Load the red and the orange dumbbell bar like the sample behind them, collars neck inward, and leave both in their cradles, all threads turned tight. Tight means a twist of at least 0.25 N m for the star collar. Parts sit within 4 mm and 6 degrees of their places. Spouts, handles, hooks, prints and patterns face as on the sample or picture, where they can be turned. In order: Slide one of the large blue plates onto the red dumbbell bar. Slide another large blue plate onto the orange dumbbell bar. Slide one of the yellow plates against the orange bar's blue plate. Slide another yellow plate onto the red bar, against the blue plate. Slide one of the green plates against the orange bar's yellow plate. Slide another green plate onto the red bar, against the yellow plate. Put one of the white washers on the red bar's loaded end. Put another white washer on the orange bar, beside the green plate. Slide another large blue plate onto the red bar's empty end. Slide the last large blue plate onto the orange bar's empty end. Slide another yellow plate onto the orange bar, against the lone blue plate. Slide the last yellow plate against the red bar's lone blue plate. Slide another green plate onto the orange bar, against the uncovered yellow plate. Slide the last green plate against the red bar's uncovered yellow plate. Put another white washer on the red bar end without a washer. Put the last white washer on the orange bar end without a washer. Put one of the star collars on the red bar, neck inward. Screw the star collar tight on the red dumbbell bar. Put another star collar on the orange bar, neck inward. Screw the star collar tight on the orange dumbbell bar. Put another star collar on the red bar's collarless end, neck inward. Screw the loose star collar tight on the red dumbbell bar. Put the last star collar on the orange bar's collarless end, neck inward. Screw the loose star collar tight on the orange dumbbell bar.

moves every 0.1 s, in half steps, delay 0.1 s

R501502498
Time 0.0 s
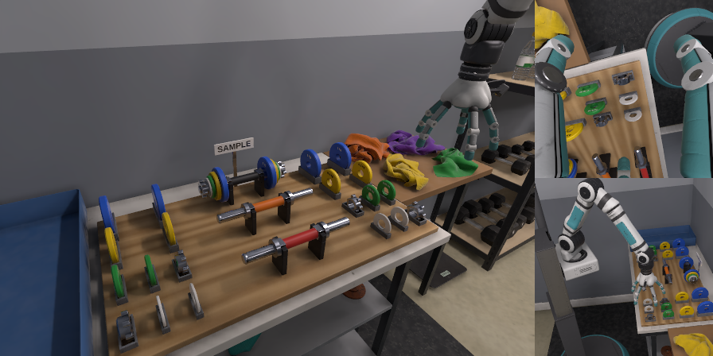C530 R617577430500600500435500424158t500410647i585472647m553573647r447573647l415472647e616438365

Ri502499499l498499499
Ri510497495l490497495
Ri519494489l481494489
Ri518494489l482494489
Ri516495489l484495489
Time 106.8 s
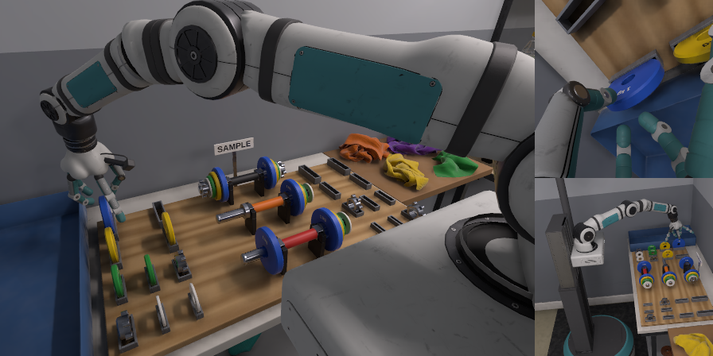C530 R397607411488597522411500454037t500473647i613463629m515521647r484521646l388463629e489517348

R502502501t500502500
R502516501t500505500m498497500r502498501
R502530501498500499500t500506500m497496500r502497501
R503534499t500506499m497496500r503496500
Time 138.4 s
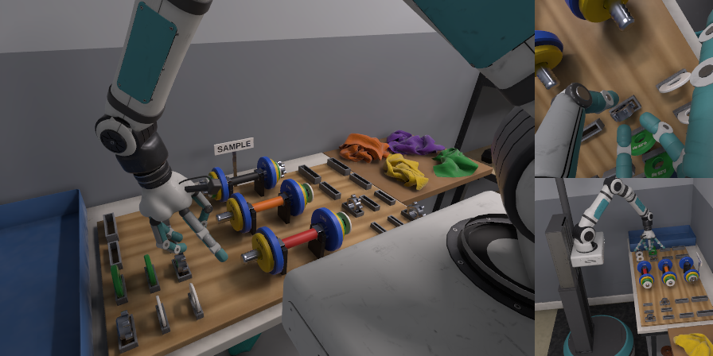C530 R459607372522597511414525455035t500477646i610464632m516522646r485521647l392465633e506472333

R417526491485500527500t500511495i501500499m494492496r506491495l498499498
R431536493489500522500t500500501i502499497m500499500r500499500l496498496
R459538496493500515500t500501500m499499500r500499500
R486532498t500494502i504499496m501502502r498503502
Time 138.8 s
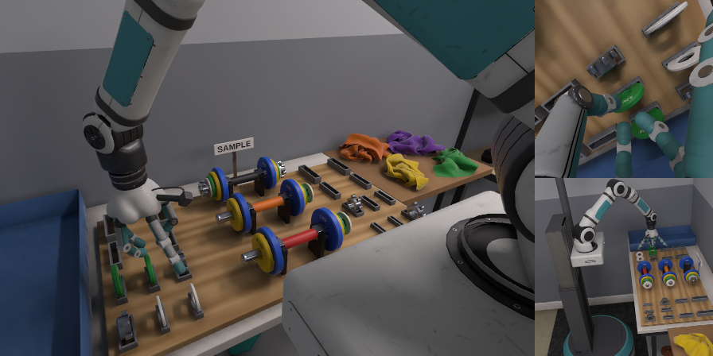C530 R440612370503600501412504453022t500483644i610465632m512517644r489515644l391465633e501478336

R500520500499500504500t500497501i504499496r499502501
Rl496499496
hold
hold
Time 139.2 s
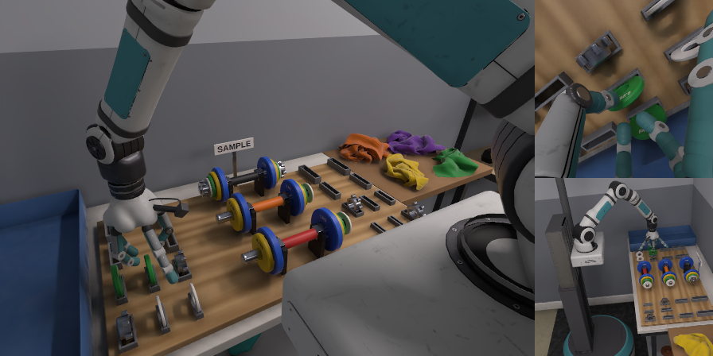C530 R438617370500600500412500453029t500477646i609465632m513519646r487518646l390464632e500481337

R503510499t500502500m499499500r500499500l497499497
R503520497t500505500m498496500r502497500
R503522499t500505500
R503518499t500505500m497496500r503497500
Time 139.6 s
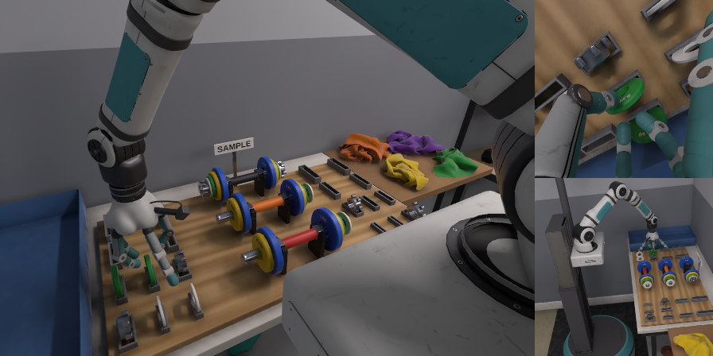C530 R438619370500600500412500453027t500479647i609465632m513518647r487518646l389464631e499483338

R503512499t500505500m497496500r503496500
R503508499t500505500m497496500
Rt500505500m497496500r503496500
Rt500505500m497496500r503496500
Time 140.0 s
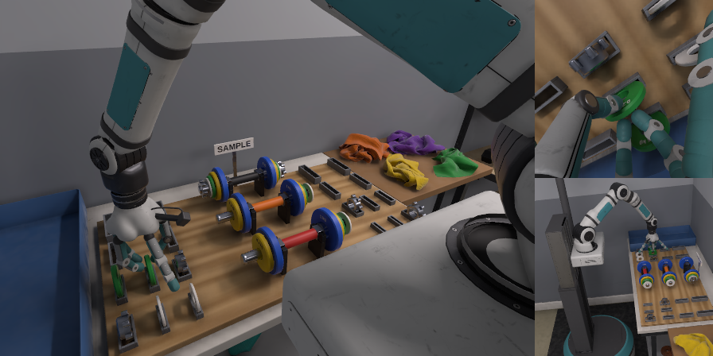C530 R438622370500600500412500453016t500485647i609465632m510513647r490514647l389464631e498484338

Rm497496500r503496500
Rt500502499m499498499r500499499
Rt500513492i502499498m493490493r506491494l500500499
Rt500524482i499500501m488482485r512483486l502501502
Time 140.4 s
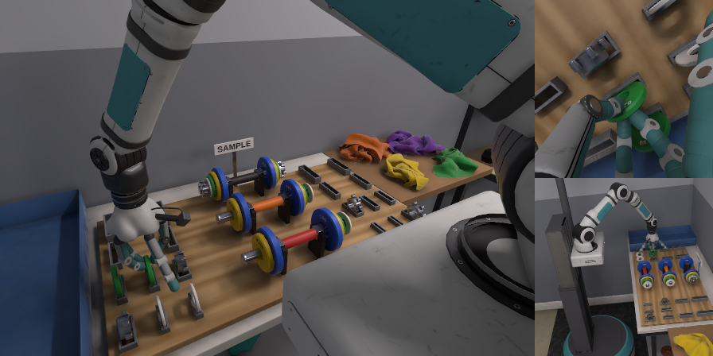C530 R438622370500600500412500453011t500487648i609465632m508511648r492511647l389464631e498484338

Rt500531475i496501503m484477479r516477480l505502504
Ri494502504m485477480l506502505
Rt500529477i494502505r514478481l506502505
R503496499i494502504l506502505
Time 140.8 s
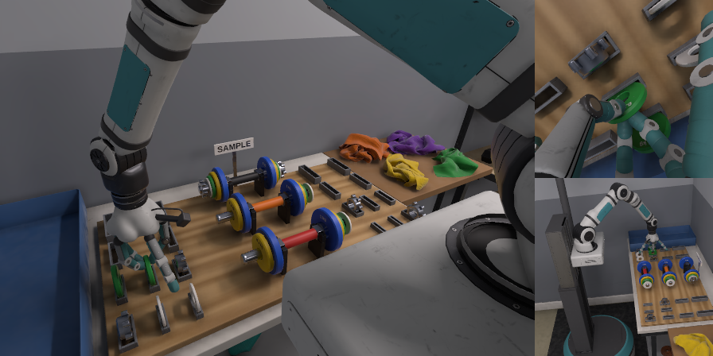C530 R438622370500600500412500453007t500490646i605466636m506510646r494510645l394466635e498485338

R503484499i494502504
R504470501
R505454504i494502503m486476480r513478482
R512440510i494502503
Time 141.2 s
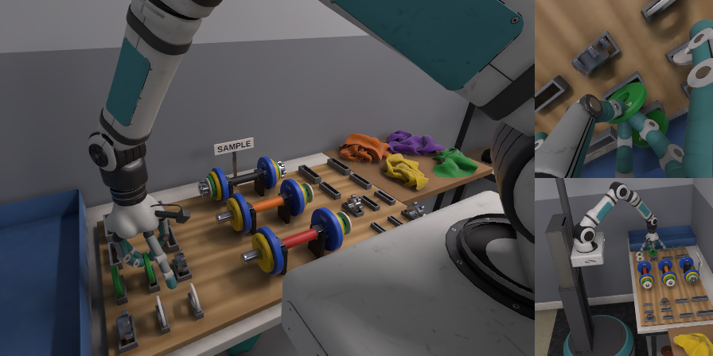C530 R438619370500600500412500453007t500490646i598468640m506510646r494510645l400467640e499482337

R532440531i494502503
R552446556i494502503
R564466570
R569484576
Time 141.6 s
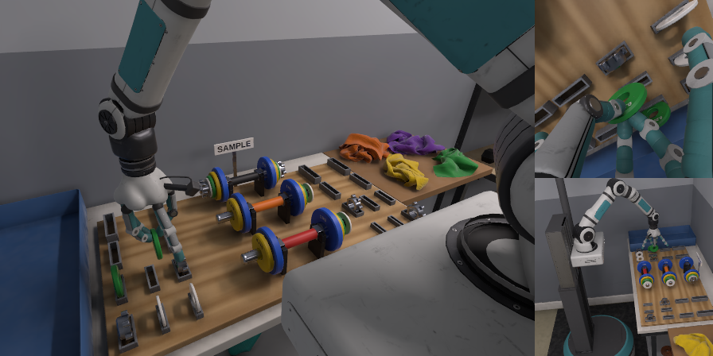C530 R444606377499600500412499453007t500490646i592470644m506510646r494510645l400468640e507474338

R571498576
R569506576
R565522568
R556534557m487476480r512477482
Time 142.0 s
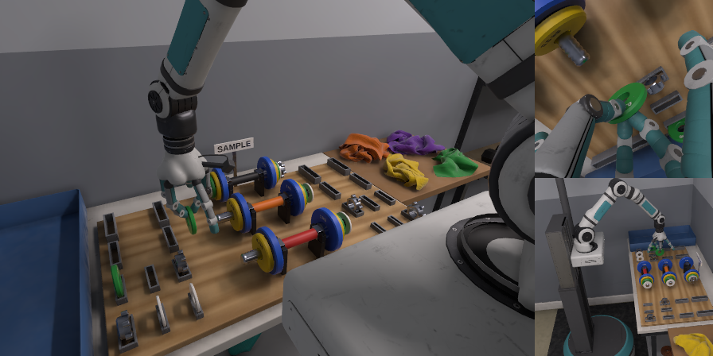C530 R459605394499600500412499453007t500490646i589471645m506510646r494510645l400468640e514472346

R535538536
R514532515
R506518502
R503504499
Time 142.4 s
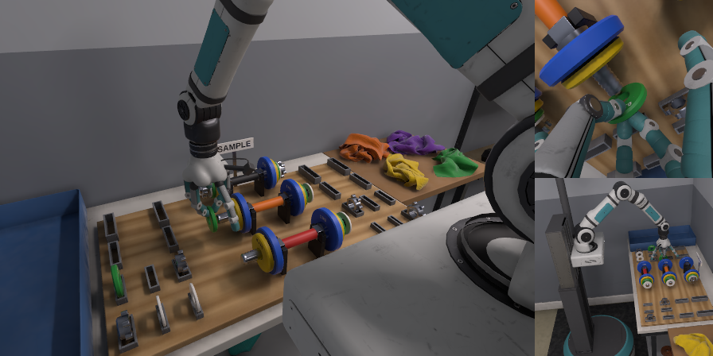C530 R467613402500600500412499453007t500490646i589471645m506510646r494510645l400468640e516477353

hold
hold
R508502502m488475480
R513502506501500498500
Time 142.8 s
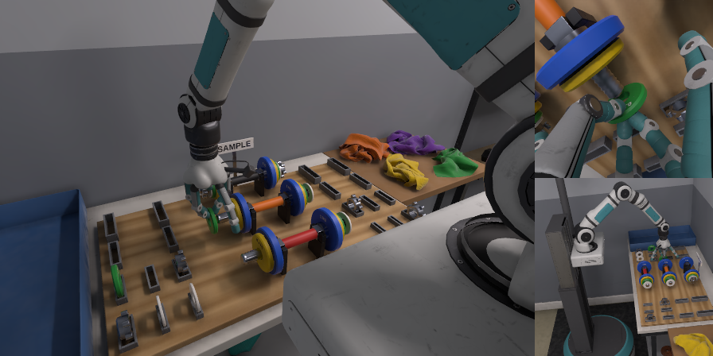C530 R467613402500600500412500453007t500490646i589471645m506510646r494510645l400468640e515477353

R515502507
R511500504
R511500504
R511498504503500499500
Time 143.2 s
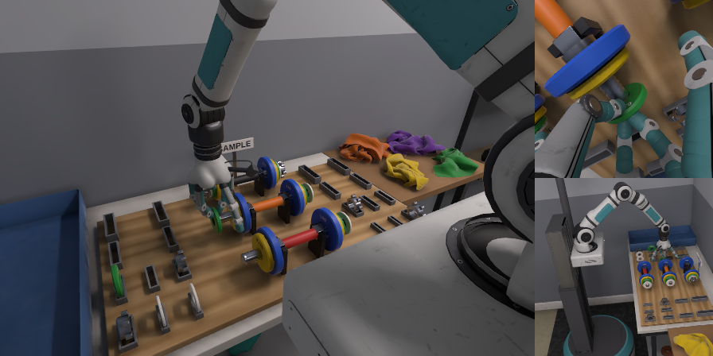C530 R469614403501600500412501453007t500490646i589471645m506510646r494510645l400468640e516477354

R513500506504500493500m488475480r511476482
R511500505508500488500
R508500502505500489500
hold
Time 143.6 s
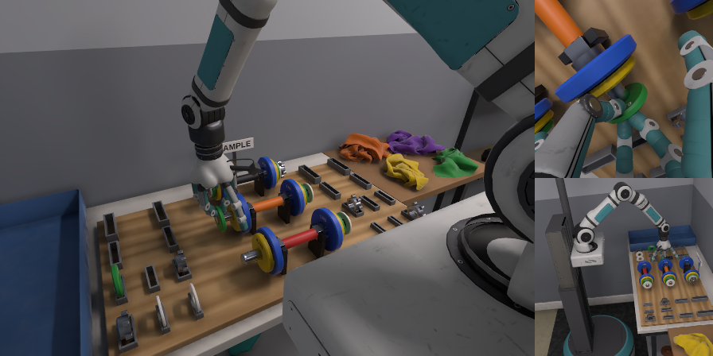C530 R471614405506600503412506453006t500490646i589471645m506510646r494510645l400468640e516477353

hold
hold
R503502499t500516490m494486491r505487492
R501502498t500501500m500499500r500499500
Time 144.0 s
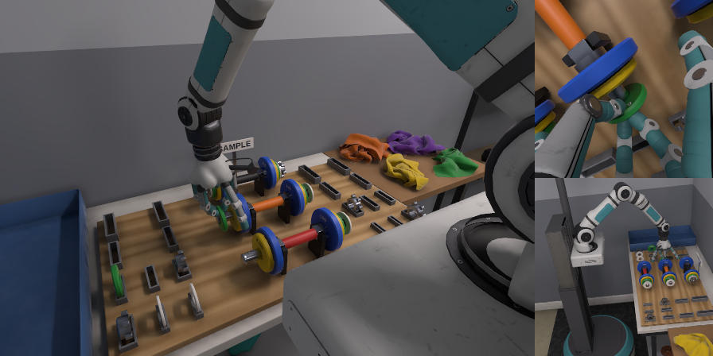C530 R472614405508600504412509453006t500489646i589471645m506510646r494510645l400468640e515478353

Rt500499500m500501500r500501500
Rm500501500r500501500
Rt500501499m500501500r500501500
R501502498t500500499m501501500r499501500
Rt500496499i502499499m503504499r497504499l499500499
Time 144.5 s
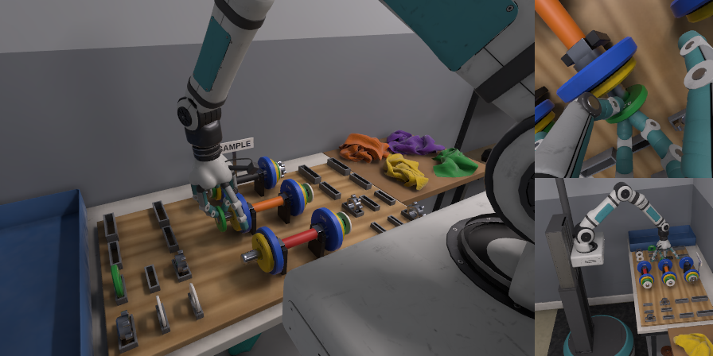C530 R472614405508600504412509453011t500487647i589471645m507512647r493512646l400468640e515478353

R501500498503500499500t500490499i512496494m506507500r494507500l493498495
R501500498508500488500t500486499i513496492m507509500r492509500l490497492
R499498497515500473500t500487500i513496492m508510501r492510501
R497498497517500465500t500485501i511497492m508510501r492510501l493498494
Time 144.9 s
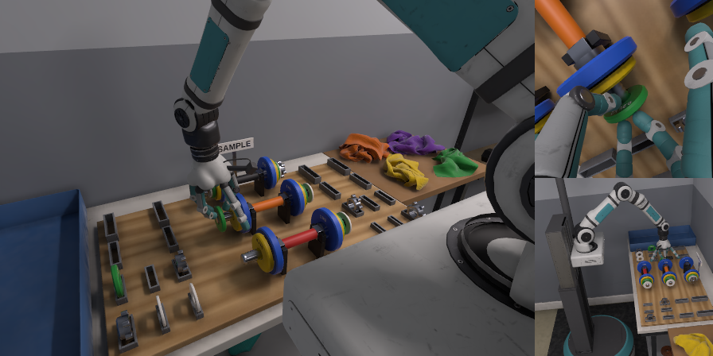C530 R471614405512599507412513454025t500479645i598468641m512517646r488517646l395466636e513478352

R497496497519500466500t500487502i511496491r495507501l495498496
R499496497519500466500t500489501m503504500
R501496498519500466500t500492501l498499498
R499496497518500468500i503499498
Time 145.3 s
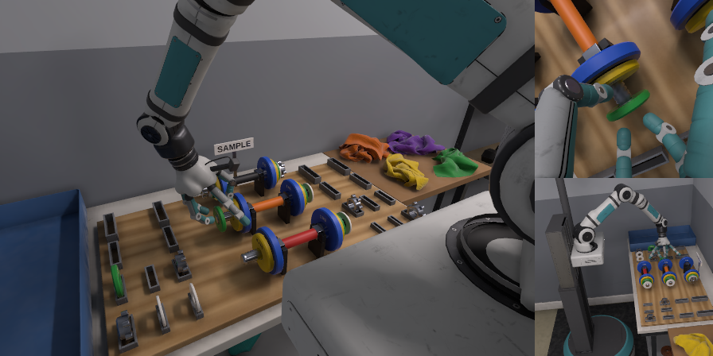C530 R471613404537591519420541457050t500466646i610464632m519526647r481526647l388464630e505485349

R499496496518500468500t500498501
R497494495519500466500t500504500
R499496497518500468500t500506500
R508498502510500480500i501500499
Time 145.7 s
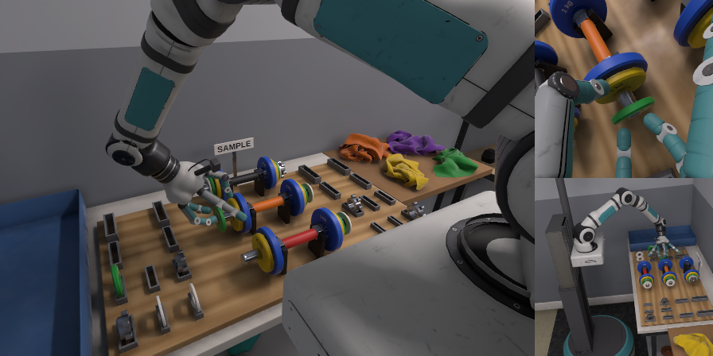C530 R471611404558575531433566465053t500462647i612463630m519527647r481527647l388464630e496494346

R519500508
R526500512
R529500513
R527502513
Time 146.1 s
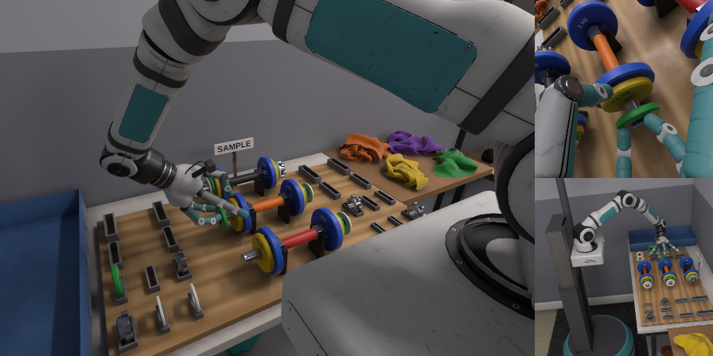C530 R474610406565568534440573468050t500467646i611464631m519527647r481527647l388464630e495497346

R526502512
R522502509
R517500507
R513500504
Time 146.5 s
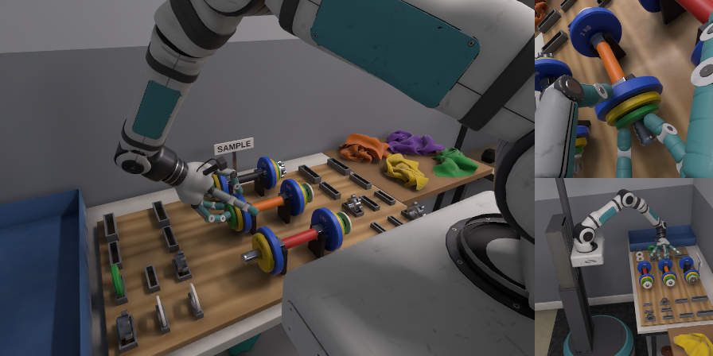C530 R478610408564569534439573468051t500467646i611464631m519528647r481528647l388464630e497495348

Rr499497500
Rm501496499
Rr499495499
R508502500t500501500m501497500r499497499
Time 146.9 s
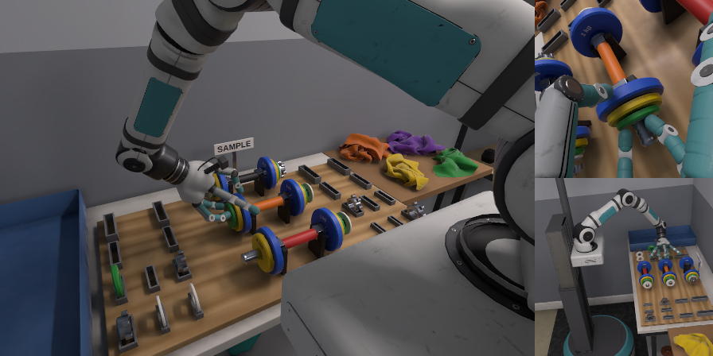C530 R479610408564569534439572468053t500467646i611464631m519530647r481530647l388464630e497494348

R503494497500500500500t500505500m501499500
R493486487499500502500t500508500r499498500
R466488467495500509500t500505500m501499500
R437494445491500516500t500505500
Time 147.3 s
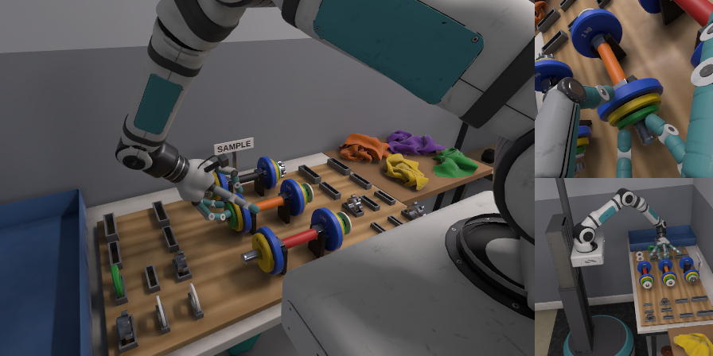C530 R478608408563570533438572468050t500471647i611464631m520529647r480528646l388464630e498493347

R424496435486500525500t500503499m498497499r502497499
R421498430484500531500t500512494i499500500m492489495r508489495l502501501
R423496430483500535500t500502500i502499498m498497500r502497500l499500499
R423498430480500536500m498497501r502497501
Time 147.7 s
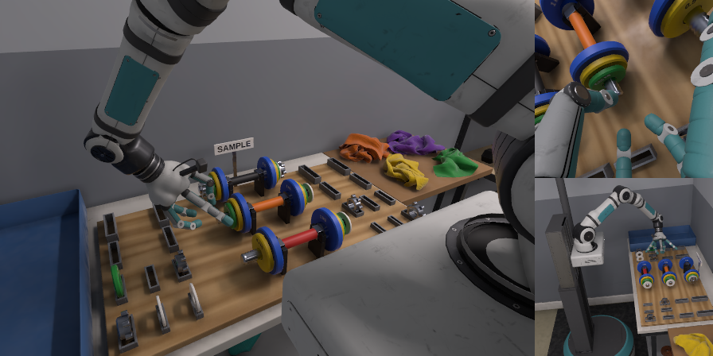C530 R462608394550582527427557462040t500478645i611464631m518526646r482525646l388464630e496489341

R421500431478500537500r500500502l497499497
R423502432477500539500m499498501r502497501
R423506432480500538500i501500499m498496500r503496500
R423512430481500534500m497496500
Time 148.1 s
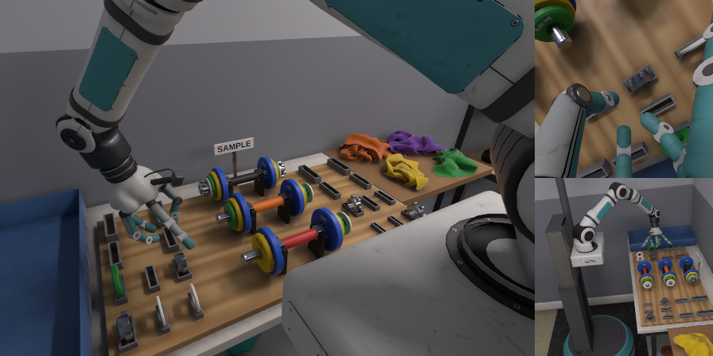C530 R443608379525596514415529455036t500478646i612463630m516523647r484522646l390464632e497483336

R426520435484500531500t500507497i499500500m496494497r504494497l498499498
R436528444486500525500t500516491i497501502m491488493r508488493l501500501
R461534465491500516500t500498501i503499497m499499501r500500501l496499496
R483534482495500509500i502499498l497499497
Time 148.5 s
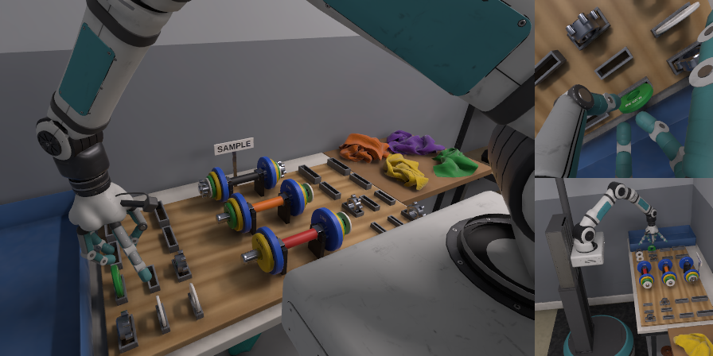C530 R426612364504600502412505453021t500484643i609464633m512516644r489515644l390464632e495485333

R495520494498500506500i505498495r496506504
Rm502503501l497499497
hold
Ri503500498
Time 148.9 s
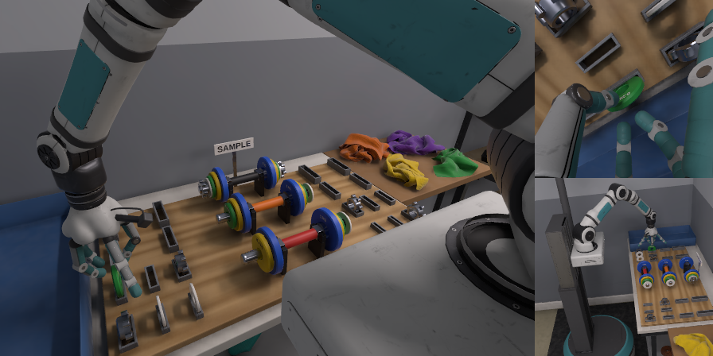C530 R423617362500600500412500453029t500477647i609464633m513518647r487518647l390464632e493487333

R503504499t500502500i504499496m499498500r501498500l498499498
R503512499t500506500m497496500r503496500
R503520499
R503520499t500506500m497496500r503496500
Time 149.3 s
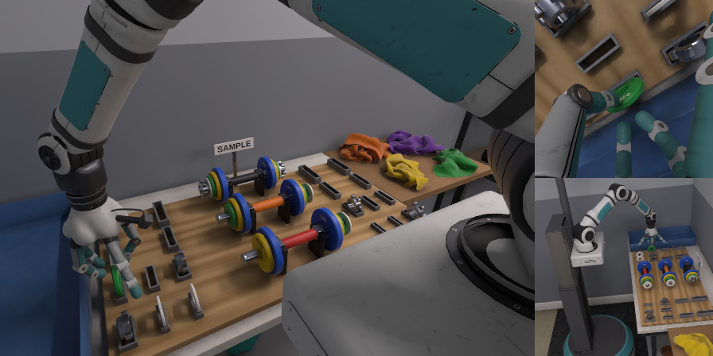C530 R423618362500600500412500453026t500479647i612464630m513517647r487517647l389464631e493488333

R503518499t500506500m497496500r503495500
R503512499t500506500m497496500r503495500
R503508499t500506500m497496500r504495500
Rm497495500r504495500
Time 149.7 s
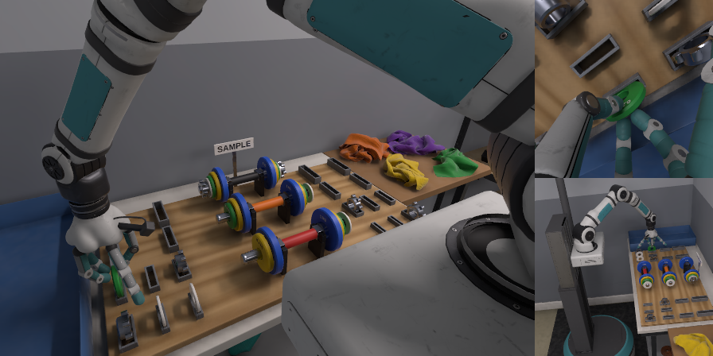C530 R424621362500600500412500453014t500486647i613463629m509513647r491512647l389464631e492490333

Rt500502499m499499499r501498499
Rt500514491i497501503m494491493r507490492l501500500
Rt500525481i495502504m488483485r512482484l503501503
Rt500532474i494502505m484477480r516476478l506502505
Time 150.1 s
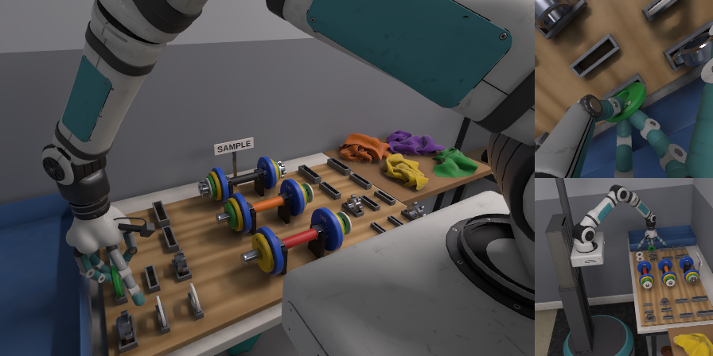C530 R424622362500600500412500453009t500488647i613463629m507511647r493510647l389464631e492490333

Rt500530476i494502505m485478481l506502505
Ri494502505l506502505
Ri494502505l506502504
Ri494502504m487477482r514476480
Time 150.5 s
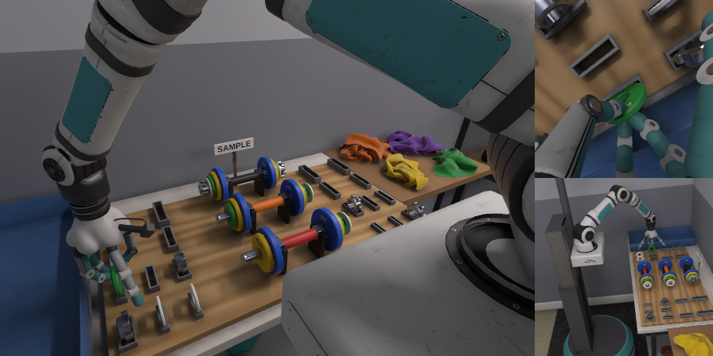C530 R424622362500600500412500453007t500490646i606466635m506510646r494510646l396466637e492490333

R502496501i494502504
R502484501i493502504l505502503
R504470499i493502504l506502504
R516458501i493502504l506502504
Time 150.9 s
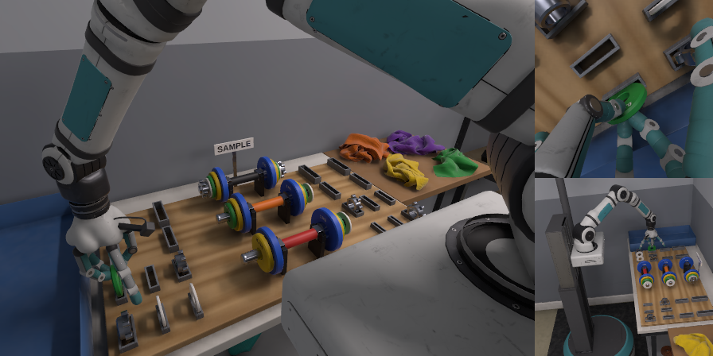C530 R423621362500600500412500453007t500490646i599468640m506510646r494510646l401468640e492489333

R533452502i494502503r513475480
R563460505i495502503l501501501
R589472509
R603484511
